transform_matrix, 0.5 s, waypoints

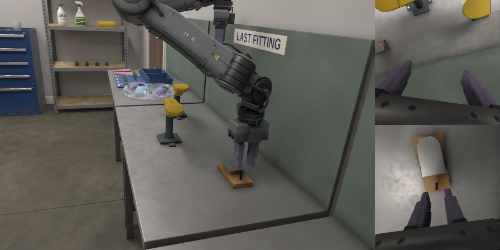R 474 -246 864, 0 0 -100, 90 44 0, 28. L 354 122 1133, 0 0 -100, 0 100 0, 94. Base. Camera 426 -983 1243, -15 92 -36, 98 17 5
right matrix: -0.444 0.896 0.000 0.474 0.896 0.444 0.000 -0.246 0.001 0.000 -1.000 0.864; gripper: 0.028
left matrix: -1.000 0.000 0.000 0.354 0.000 1.000 0.000 0.122 0.000 0.000 -1.000 1.133; gripper: 0.094
base: 0.000 0.000 0.000

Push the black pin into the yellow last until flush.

right matrix: -0.444 0.896 0.002 0.472 0.896 0.444 0.000 -0.246 -0.001 0.001 -1.000 0.837
